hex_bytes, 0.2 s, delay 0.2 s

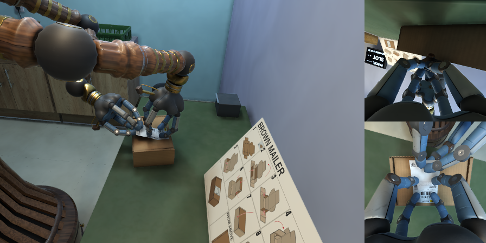R -66 555 771, -31 95 -5, 53 22 82, 48, tips 0 -36 179, 36 0 179, 2 32 177, -33 -2 177. L -139 545 760, 85 39 -35, -12 79 60, 3, tips 0 12 179, 15 1 177, 1 -11 178, -14 -1 180. Base. Camera 1453, 4 55 83, 100 -6 0

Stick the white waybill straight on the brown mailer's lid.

800800800800800800B1F8008008008008008007F381A8047F380780180C7F97F1800800800EA58008217F98497F48118017EF7FF7F27FF7FF800800800
